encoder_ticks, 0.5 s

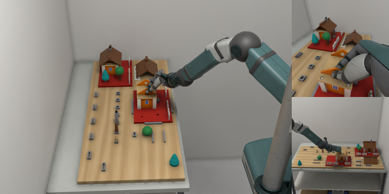R joints -37 59 81 -13 56, 637 484 121, 5 67 -74, 100 -8 0, 0, tips 16 38 125, 17 54 125, 6 44 69. Torso joints 687. Base. Camera -773 549 1118, 81 -3 -59, -4 -100 -1
1625,2720,2966,1897,2687,0,16,38,125,17,54,125,6,44,69,687,0,0,2048

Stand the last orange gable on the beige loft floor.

1624,2728,2959,1896,2687,0,15,40,124,17,51,125,6,44,70,687,0,0,2048
